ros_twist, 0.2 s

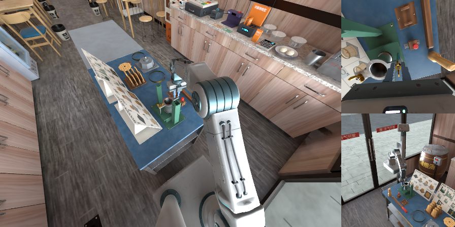R 277 604 941, -1 -1 -100, 98 -20 -1, 16. Base. Head 56 59. Camera -38 207 1532, 29 43 -85, 83 -56 0

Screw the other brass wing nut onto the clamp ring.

twist: {linear: {x: 0.000, y: 0.000, z: 0.000}, angular: {x: 0.00, y: 0.04, z: -0.02}}
gripper: {position: 0.046}
cmd_vel: {linear: {x: 0.000, y: 0.000}, angular: {z: 0.00}}
head: {pan: 0.00, tilt: 0.00}
